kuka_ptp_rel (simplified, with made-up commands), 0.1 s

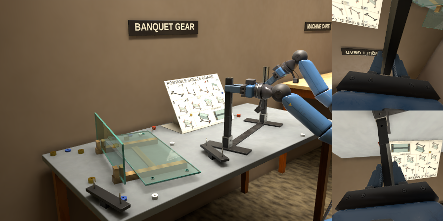R joints 5 17 128 4 -99 -4, 593 -243 237, 71 1 -70, -2 100 -1, 29. L joints 2 -4 131 0 -36 1, 591 234 289, 100 4 0, -4 100 -1, 29. Torso joints 551. Base. Camera -13 1429 532, 61 -75 -25, -78 -63 -2

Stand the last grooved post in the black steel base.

R: PTP_REL {A1 -0.02, A2 -0.27, A3 -0.03, A4 -0.02, A5 0.30, A6 -0.01}
R: GRIP(0.8)
L: PTP_REL {A1 0.03, A2 -0.15, A3 -0.20, A4 0.05, A5 0.36, A6 -0.04}
L: GRIP(0.0)
